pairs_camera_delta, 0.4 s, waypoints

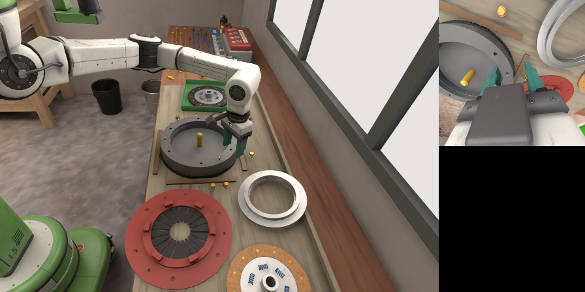R 46 4 817, -6 73 68, 59 58 -56, 54. Base. Camera 696, 6 -73 -68

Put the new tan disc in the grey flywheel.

position x=+31 y=+101 z=-106 rotation rx=-0.1 ry=+0.1 rz=+0.0 | base forward=+0 left=+0 turn_left=+0.0
